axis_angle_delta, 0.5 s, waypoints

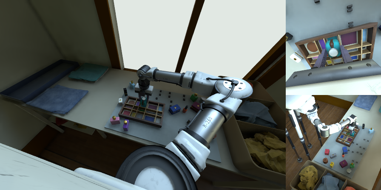R 673 128 99, -1 0 -100, -3 -100 0, 43. Base. Camera 247 21 622, 65 18 -74, 26 -97 0

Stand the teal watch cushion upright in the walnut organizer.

position: 0.0 0.0 -2.8; rotation: 0.08 -0.11 0.99 0.1; gripper: 3.5
base: 0.0 0.0 0.0
